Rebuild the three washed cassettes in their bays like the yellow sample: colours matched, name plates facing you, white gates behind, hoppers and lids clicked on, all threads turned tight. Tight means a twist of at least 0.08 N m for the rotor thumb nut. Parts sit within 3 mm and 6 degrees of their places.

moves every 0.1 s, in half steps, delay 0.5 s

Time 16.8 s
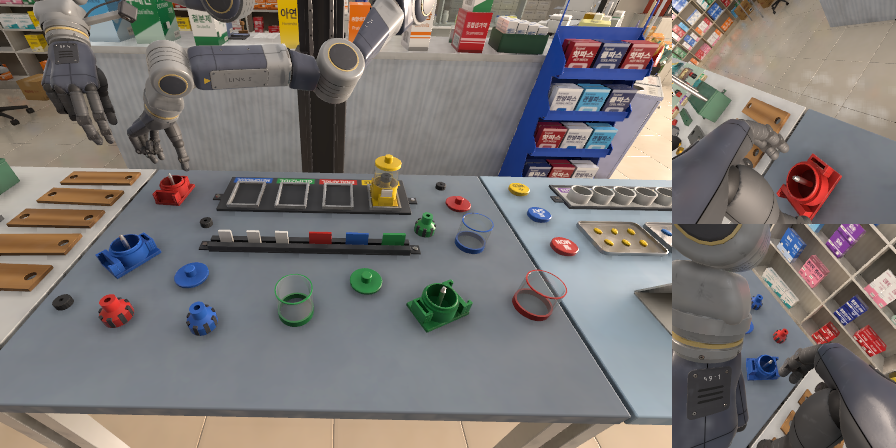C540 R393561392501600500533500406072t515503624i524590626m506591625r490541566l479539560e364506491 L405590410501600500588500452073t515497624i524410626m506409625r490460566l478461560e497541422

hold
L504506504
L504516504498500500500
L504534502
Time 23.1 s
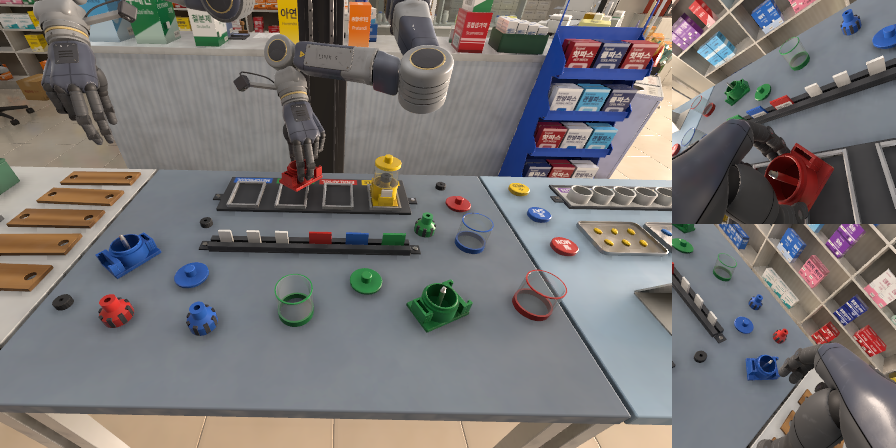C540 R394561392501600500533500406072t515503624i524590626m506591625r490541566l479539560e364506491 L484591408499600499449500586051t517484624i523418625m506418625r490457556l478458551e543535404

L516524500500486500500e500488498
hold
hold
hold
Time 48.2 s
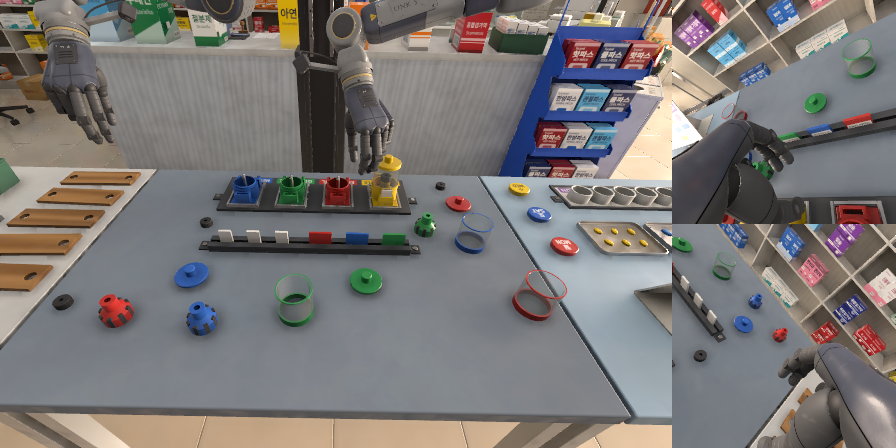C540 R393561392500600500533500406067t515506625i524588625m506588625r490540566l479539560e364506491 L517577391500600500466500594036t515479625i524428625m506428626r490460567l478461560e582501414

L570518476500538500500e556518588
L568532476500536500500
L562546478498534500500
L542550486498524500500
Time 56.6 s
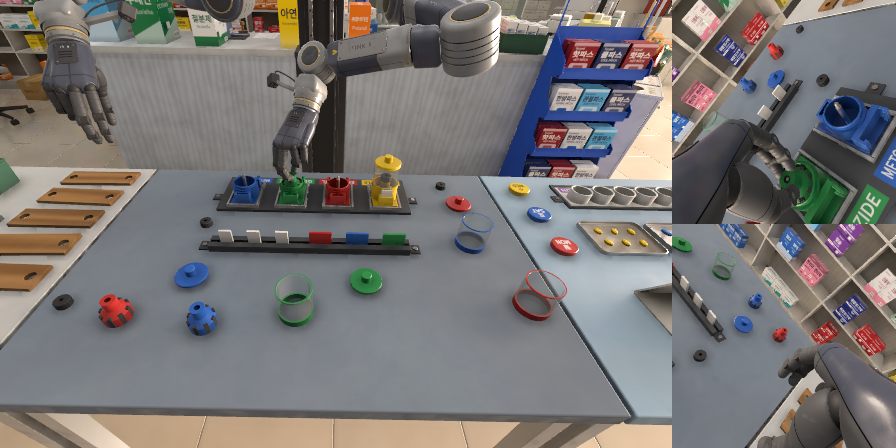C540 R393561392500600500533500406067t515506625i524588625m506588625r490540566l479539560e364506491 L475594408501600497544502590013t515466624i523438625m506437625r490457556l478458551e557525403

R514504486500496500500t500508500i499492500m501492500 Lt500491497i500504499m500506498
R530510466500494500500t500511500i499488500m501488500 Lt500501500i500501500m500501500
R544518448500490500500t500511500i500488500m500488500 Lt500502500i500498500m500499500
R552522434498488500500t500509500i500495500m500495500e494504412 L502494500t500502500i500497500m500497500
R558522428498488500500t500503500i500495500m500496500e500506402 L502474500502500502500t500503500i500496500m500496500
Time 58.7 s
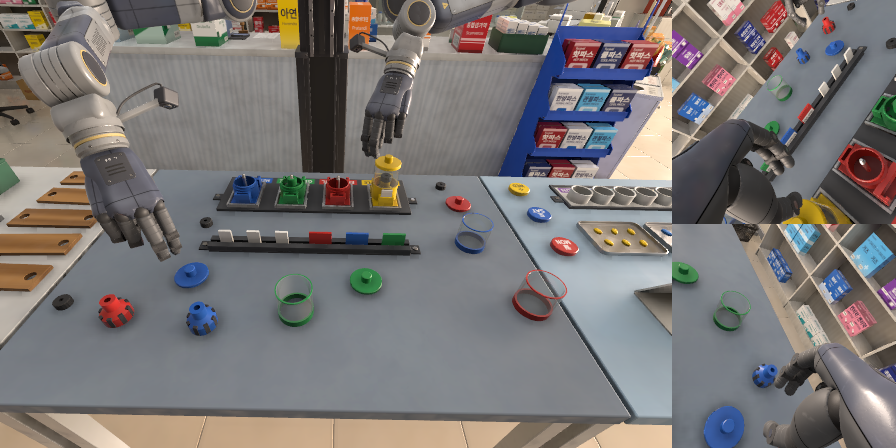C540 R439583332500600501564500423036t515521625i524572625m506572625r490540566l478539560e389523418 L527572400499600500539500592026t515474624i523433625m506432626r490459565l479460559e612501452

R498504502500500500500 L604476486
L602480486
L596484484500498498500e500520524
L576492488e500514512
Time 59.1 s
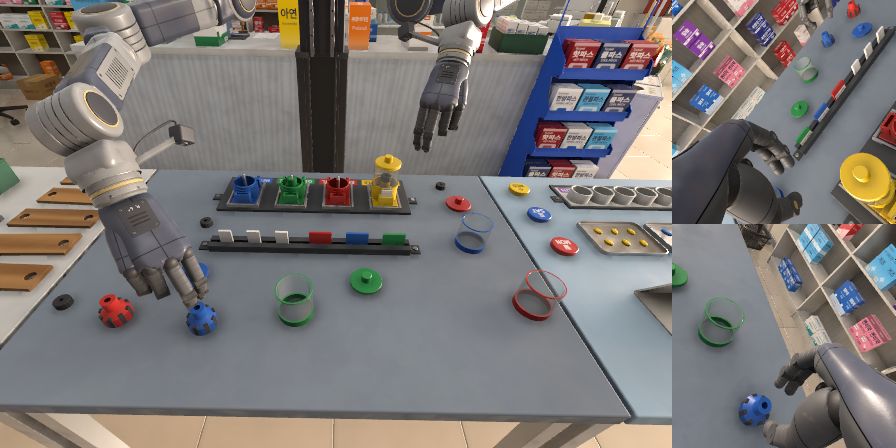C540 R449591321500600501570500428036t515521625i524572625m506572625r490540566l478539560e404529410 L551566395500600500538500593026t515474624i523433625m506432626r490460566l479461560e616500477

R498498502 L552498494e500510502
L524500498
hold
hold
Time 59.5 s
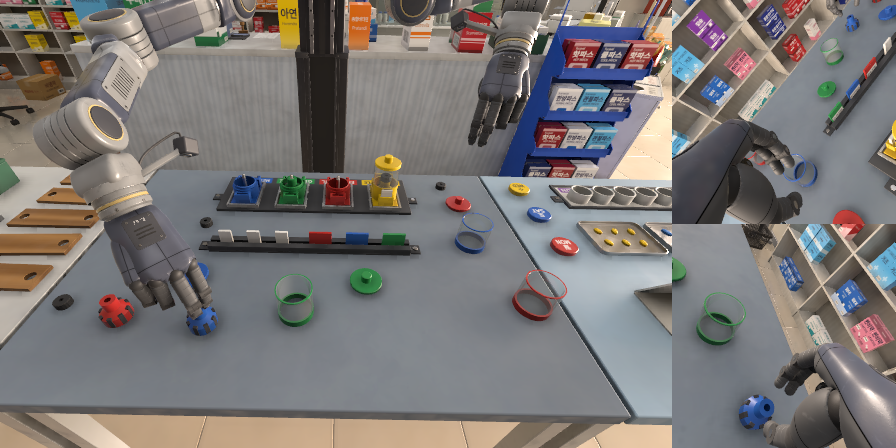C540 R449593320500600501570500429036t515521625i524572625m506572625r490540566l478539560e405529410 L574561392499600500536501593026t515474624i523433625m506432626r490460566l479461560e616505488

hold
hold
hold
hold
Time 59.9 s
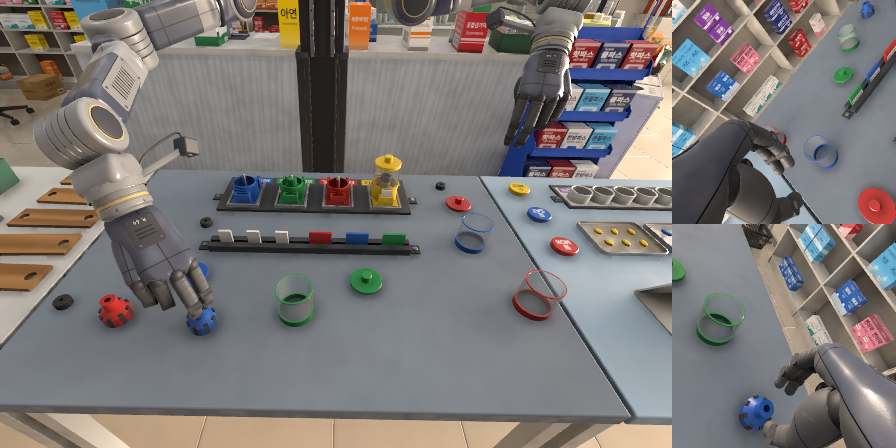C540 R449592320500600501570500428036t515521625i524572625m506572625r490540566l478539560e404529410 L584561390500600500535500594026t515474624i523433625m506432626r490460566l479461560e616507489

L496498502
hold
hold
hold
R500510504498500500500
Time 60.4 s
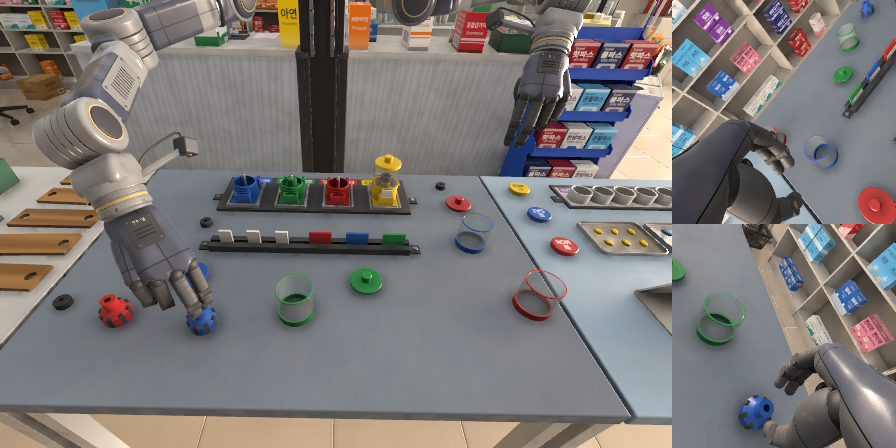C540 R449592320500600501570500428036t515521625i524572625m506572625r490540566l478539560e404529410 L584561390500600500535500594026t515474624i523433625m506432626r490460566l479461560e616507489

R502520504498498500500
R500526504
R500524504t500505500i500496500m500496500
R500520504i500495500m500495500
R498512502t500502500i500498500m500498500
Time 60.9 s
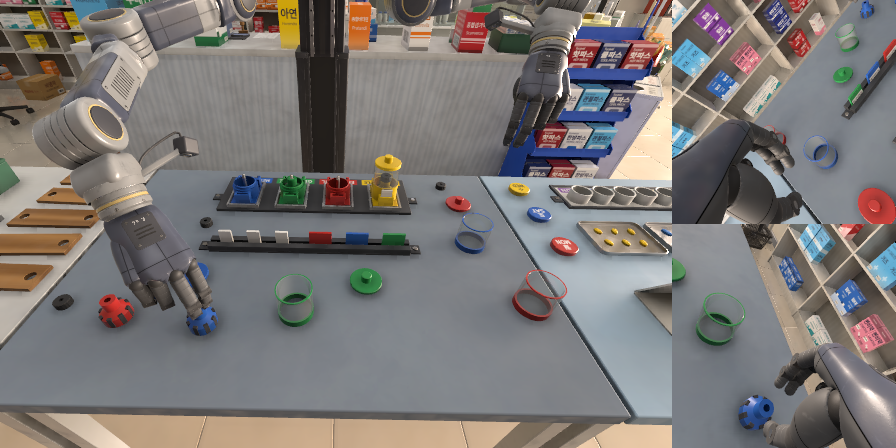C540 R449593320500600500570500428036t515521625i524572625m506572625r490540566l478539560e404530410 L583561390500600500535500594026t515474624i523433625m506432626r490460566l479461560e616506489

R498504502t500507498i500497499m500498499r500500499l501500499
R500500502t500501500i500499500m500499500r499500500l501500500
Rt500506499i500497500m500497500r500500499l500500499
Rt500500501r500500501l500500501
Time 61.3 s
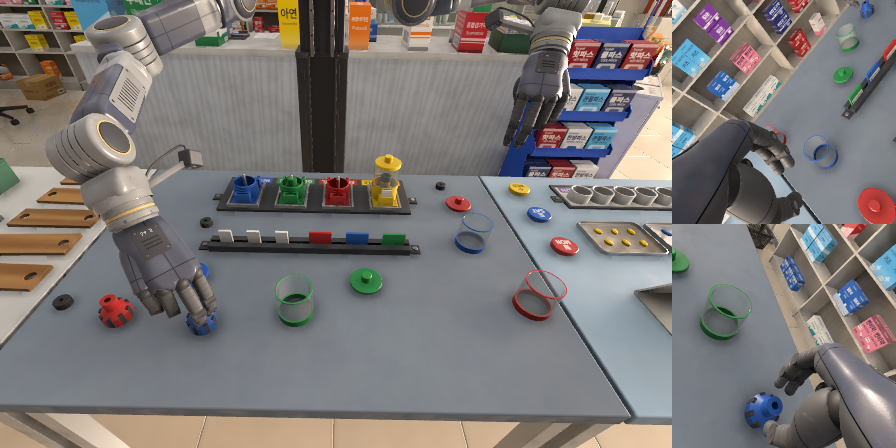C540 R449599321500600500570500429032t515523625i524570625m506571625r490540566l478539560e406533410 L583561390500600500535500594026t515474624i523433625m506432626r490460566l479461560e616506489

Rt500503500i500496500m500495500
Rt500503500i500496500
Rt500504500i500496500m500495500
Rt500504500i500495500m500495500r500500499
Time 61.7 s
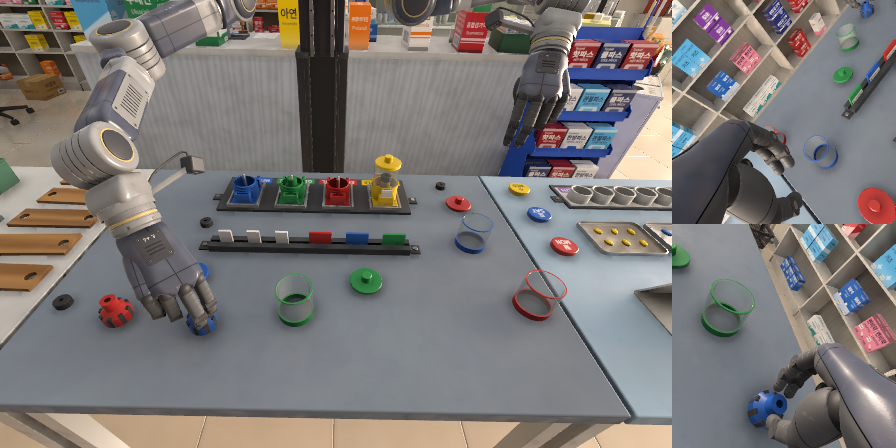C540 R449600321500600500570500429025t515528624i524567625m506568625r490540566l479539559e406534410 L583561390500600500535500594026t515474624i523433625m506432626r490460566l479461560e616506489

Rt500504499i499498499m500498499l500500499
Rt501513496i499495498m500496498r500500497l500500497
Rt502521492i498492497m499493496r500500497l501500497
Ri499491497m499492496r500500497
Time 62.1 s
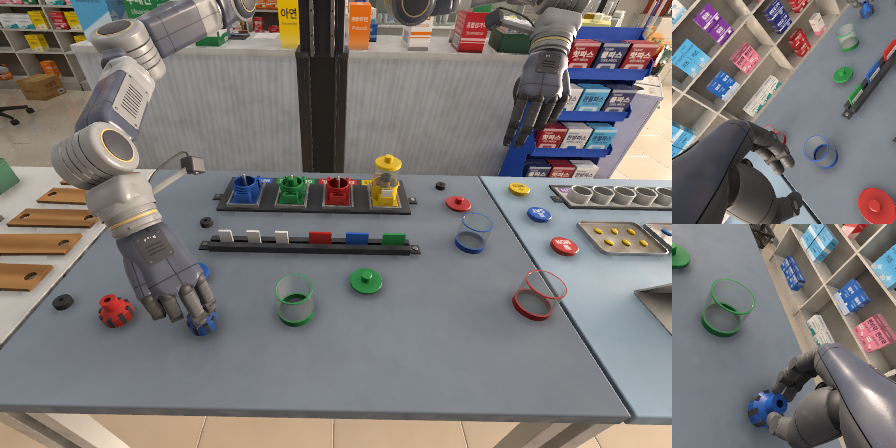C540 R449600321500600500570500429017t515531625i524563625m506562625r490540567l479539560e406534410 L583561390500600500535500594026t515474624i523433625m506432626r490460566l479461560e616506489

Rt502519493i498489497m499490496r500500497l501501497
Ri498488496r500500497
Rr500500497l500500498
Rr500500497l500500498
hold
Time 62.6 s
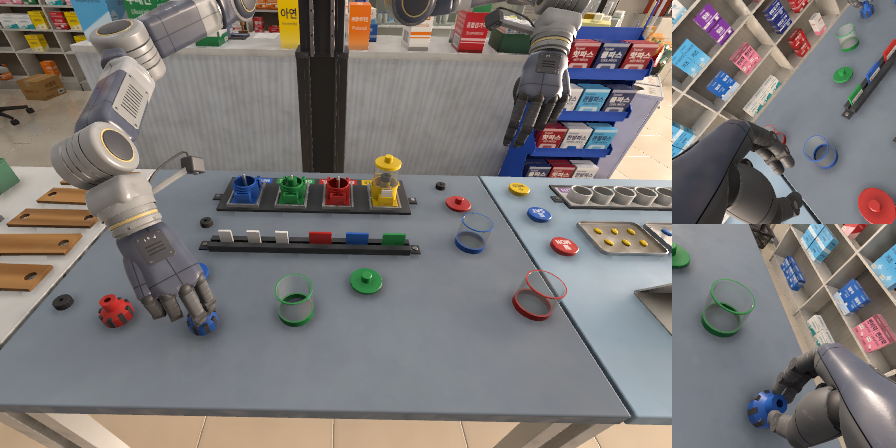C540 R449600321500600500570500429013t515534624i523563625m506561625r490540564l479539557e406534410 L583561390500600500535500594026t515474624i523433625m506432626r490460566l479461560e616506489

R498496504m500492496r500501497l500501498
R498482516
R498466532
R496458560t501519493r499501499l500501499e434470532
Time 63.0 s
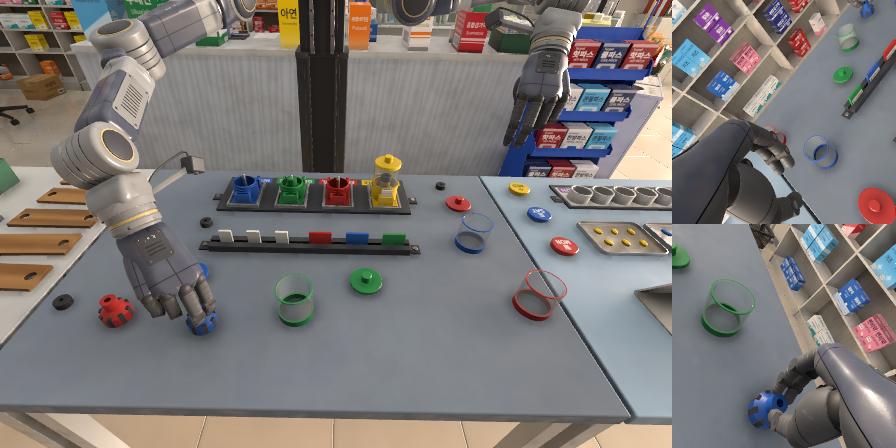C540 R449600321500600500570500429013t515534624i523562625m505560625r490540560l479540554e406534410 L583561390500600500535500594026t515474624i523433625m506432626r490460566l479461560e616506489

R496460588e420464546
R496466602e422464554
R498470606r500501499e432466556
R500472606e440464558
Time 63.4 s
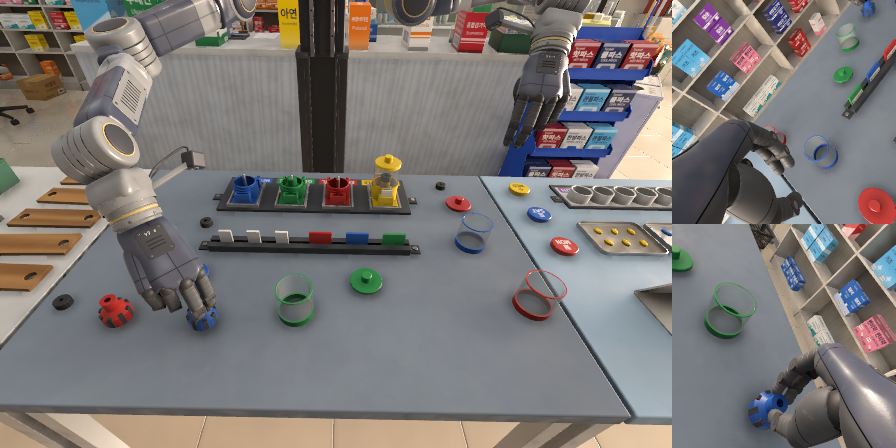C540 R449596324500600500570500429013t515534624i523562625m505561624r491541557l479541552e401532412 L584561390500600500535500594026t515474624i523433625m506432626r490460566l479461560e616506489

R500472606e448466558
R498474606502500500500e456464556
R498474606e462462558
R500476606e464466560
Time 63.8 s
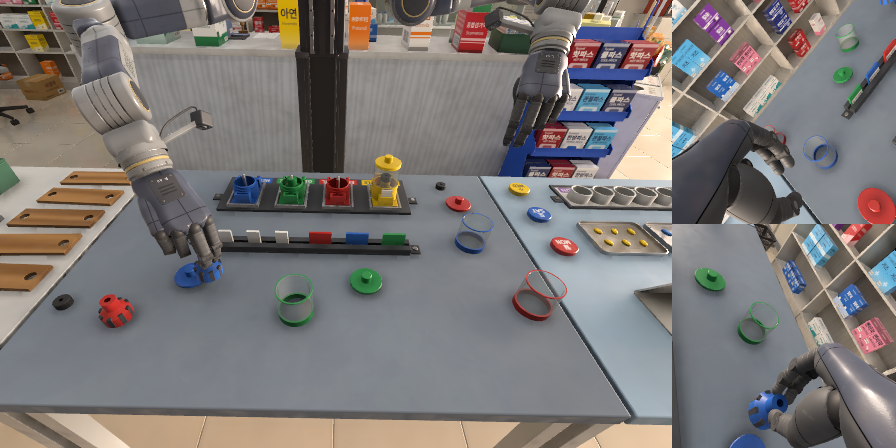C540 R448589345500600499570500429013t515534624i523562625m505561624r490542556l478542551e383523424 L583561390500600500535500594026t515474624i523433625m506432626r490460566l479461560e616507489

R500478606e468474564
R498482606e472474566
R498486608502500500500e476478568
R498488604e480478568
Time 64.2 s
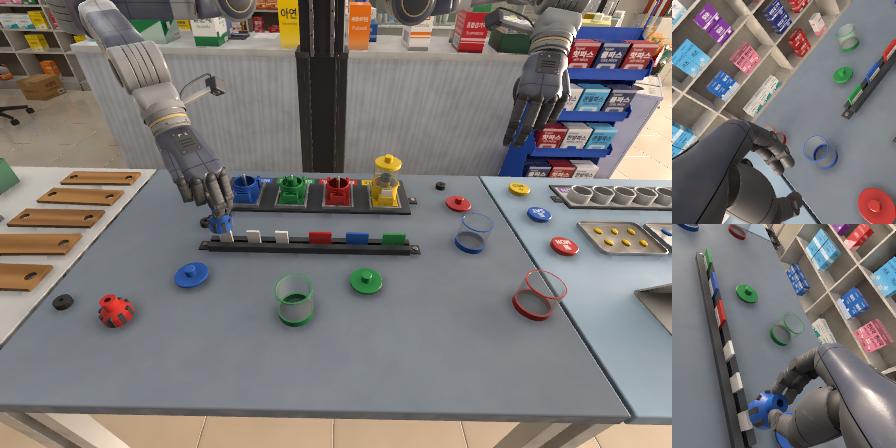C540 R448583368500600499570500429013t515534624i523562625m505561624r490542556l478542551e373515438 L583561390500600500535500594026t515474624i523433625m506432626r490460566l479461560e616507489

R498498598
R500510572
R500520542
R500516518
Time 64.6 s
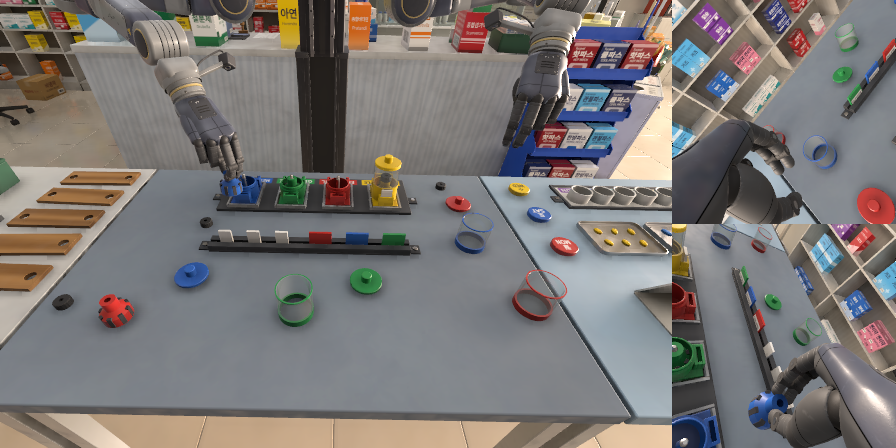C540 R448579391500600499570500428013t515534624i523562625m506561624r490542556l478542551e366509453 L583561390500600500535500594026t515474624i523433625m506432626r490460566l479461560e616506489

hold
Rt500518493m500492497
hold
hold
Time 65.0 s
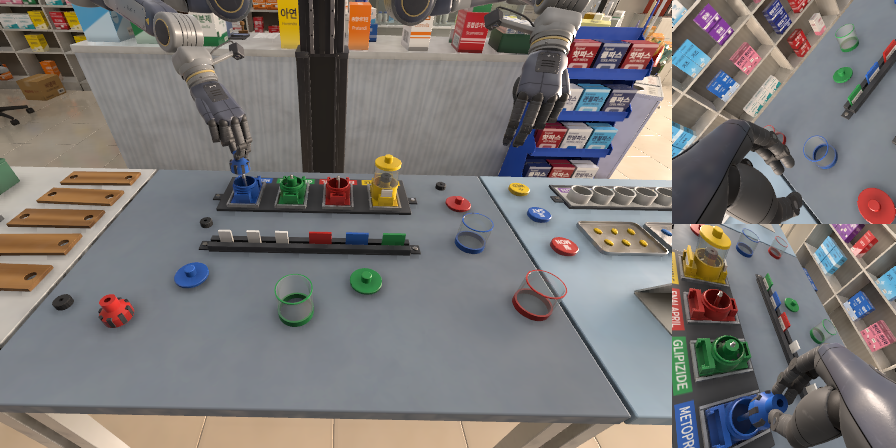C540 R447581407500600500570500428013t515534624i523562625m506561624r490542556l478542551e363509464 L583561390500600500535500594026t515474624i523433625m506432626r490460566l479461560e616506488

R498502500502500496500
R496504498502500492500
R496506498500500494500
R498508500
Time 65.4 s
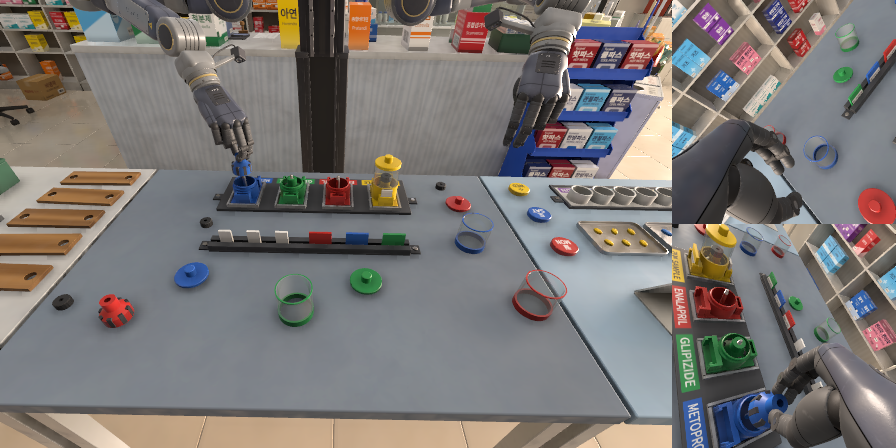C540 R447581408500600500570500429013t514534624i523562625m506561625r490542556l478542551e363510464 L583561390500600500535500594026t515474624i523433625m506432626r490460566l479461560e616506488

R500514502
R500518502
R500524502
R500528502
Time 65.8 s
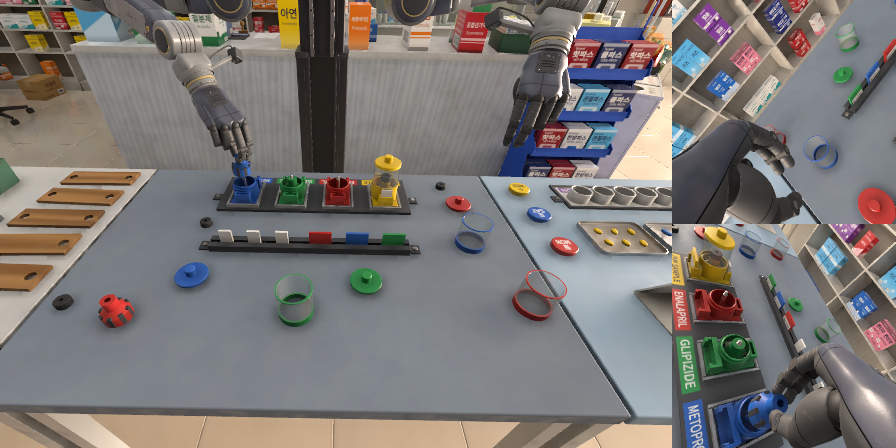C540 R447583407504600501570498429013t514534623i523562625m506561625r490542556l478542551e363511466 L583561390500600500535500594026t515474624i523433625m506432626r490460566l479461560e616506488

R500530502
R498530502
R498528502t502518494m500491496e502518496
R500522502
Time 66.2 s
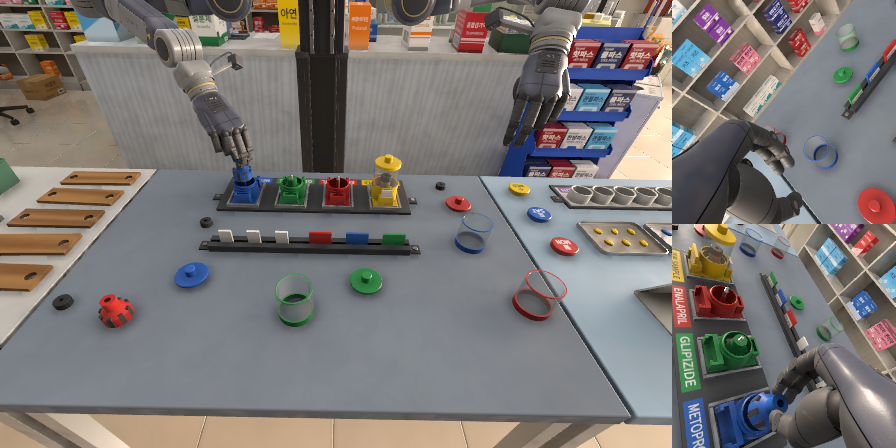C540 R447587407504600501570498429013t514534623i523562625m506561625r490542556l478542551e363515465 L583561390500600500535500594026t515474624i523433625m506432626r490460566l479461560e616506488

R500514502
R500508502
hold
hold
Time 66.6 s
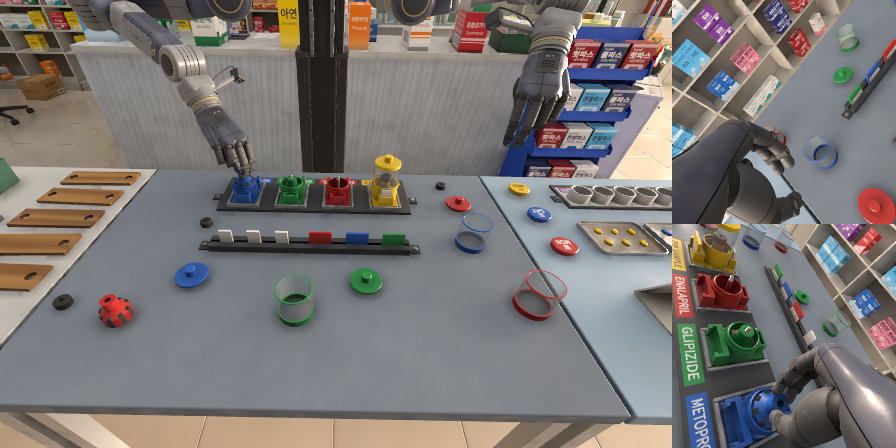C540 R447593407504600501570498429013t514534623i523562625m506561625r490542556l478542551e363520465 L583561390500600500535500594026t515474624i523433625m506432626r490460566l479461560e616507488

hold
Rt501510497i499494498m500496498
Rt500501500i500499500m500499500
Rt500499500i500502500m500501500
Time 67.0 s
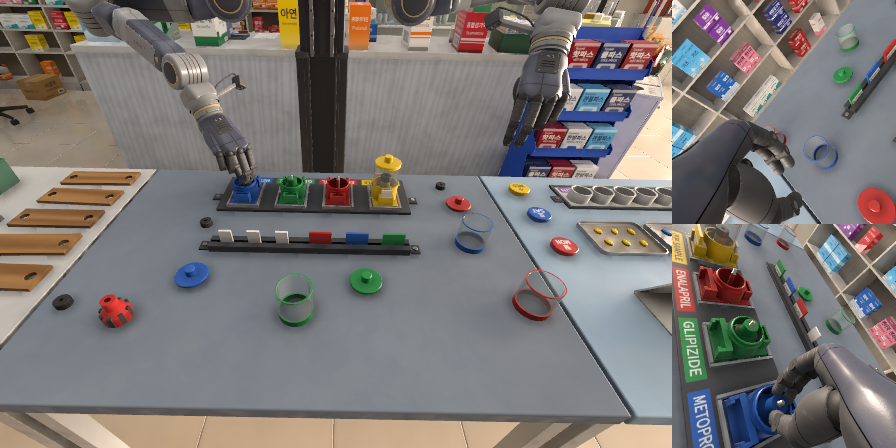C540 R447596407504600501570498429013t514533624i523562625m506561625r490542556l478542551e363522465 L583561390500600500535500594026t515474624i523433625m506432626r490460566l479461560e616507488

Rt500498500i500503500m500503500
Rt500497500i500504500m500504500
Rt500497500i500504500m500504500
Rt500497500i500502500m500503500r500499502l500499501
Rt501497500m500502500r500497503l500498504
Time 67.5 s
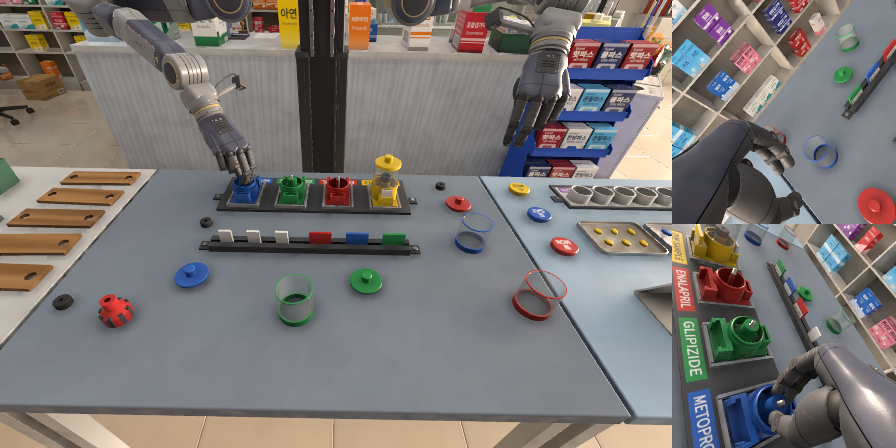C540 R447596407504600501570498429015t514532624i523562625m506561625r490542556l478542551e363522465 L583561390500600500535500594026t515474624i523433625m506432626r490460566l479461560e616507488

Rr500498506l500499503
Rr500499504l501499506
Ri500501500r500500503
Rm500501500r500500502l501499504
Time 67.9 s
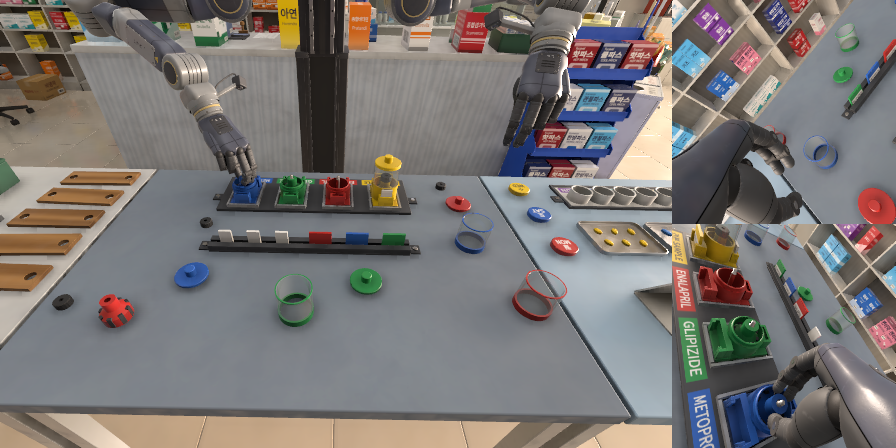C540 R447596407504600501570498429024t514528624i523567625m506566625r490542556l478541552e363522465 L583561390500600500535500594026t515474624i523433625m506432626r490460566l479461560e616507488

R500486502t500495500i500505500m500505500r500500502
R500466502498500506500r500500502
R492458484498502508500r500500502
R480464450500504504500r500500502
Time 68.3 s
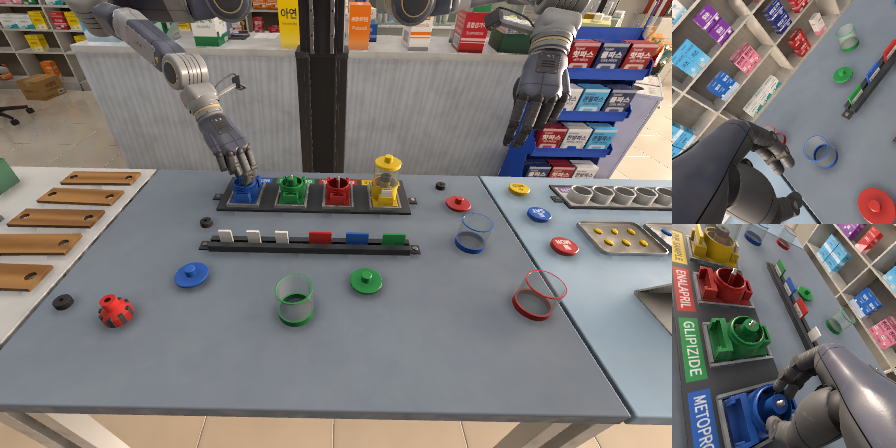C540 R447596407504600501570498429026t515526624i523567625m506567625r490540562l478540557e363522465 L583561390500600500535500594026t515474624i523433625m506432626r490460566l479461560e616507488

R468474424500506500500
R462484412500508500500
R460492410500510500500
R460496410498510500500e510506464
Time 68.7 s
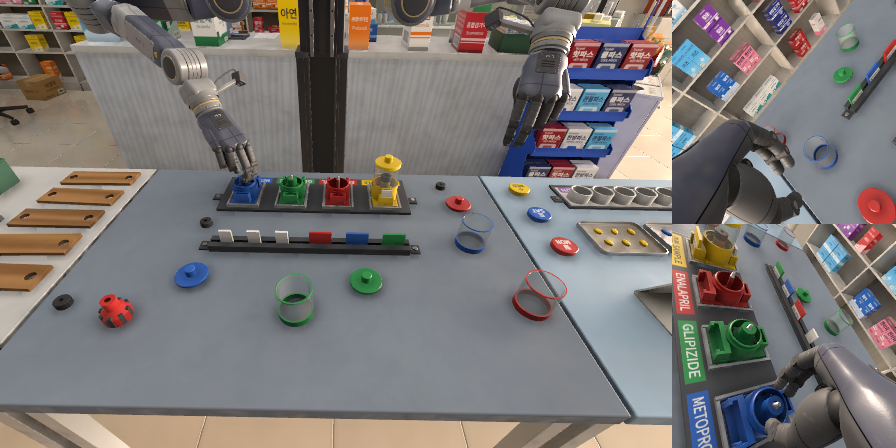C540 R447591407501600500570499429034t514522624i523572625m506572625r490540564l479539559e363518464 L583561390500600500535500594026t515474624i523433625m506432626r490460566l479461560e616507488

R460498410498508500500e514508458
R460498408500508500500e514516456
R460500410500508500500e518520454
R462502410498508500500e520522454
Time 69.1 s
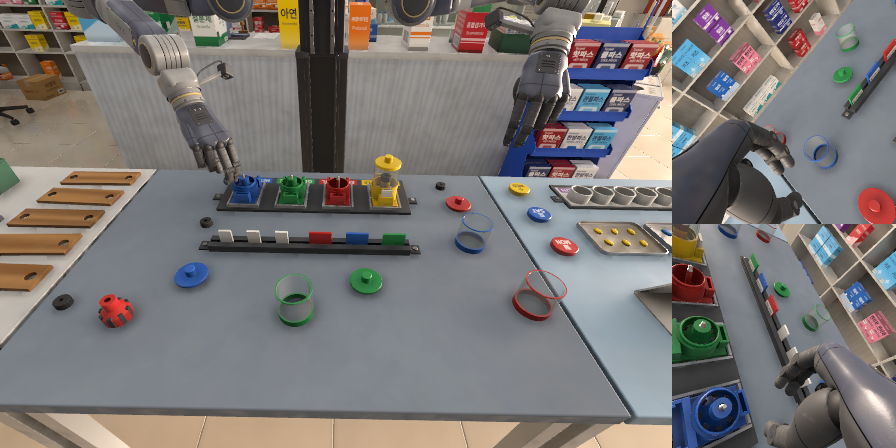C540 R440586390500600501566501425036t514522624i523572625m506572625r490540566l479539559e365513456 L583561390500600500535500594026t515474624i523433625m506432626r490460566l479461560e616507488

R460502410498510500500e522522454
R460502410498510500500e528522448
R460502410498508502500e532524448
R460504410498508502500e538524444
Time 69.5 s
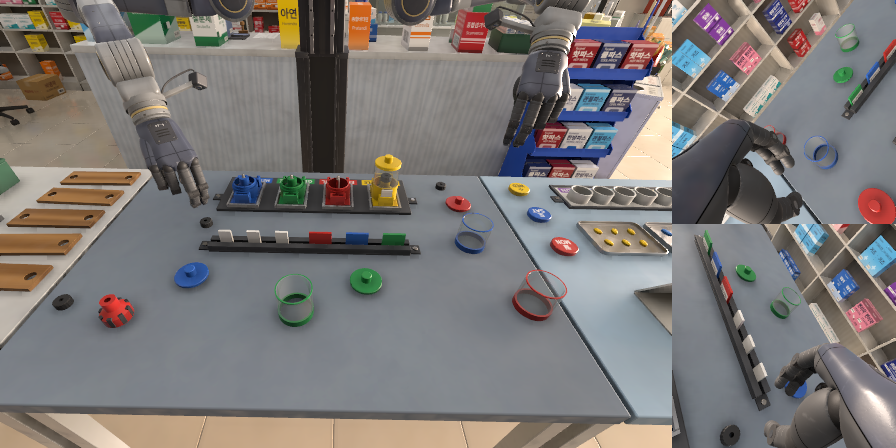C540 R431586369500600501561500421036t514522624i523572625m506572625r490540566l479539559e368516446 L583561390500600500535500594026t515474624i523433625m506432626r490460566l479461560e616506489

R462508410498510500500e544522442
R462510412498510500500e552522440
R468516432
R480524462500504502500
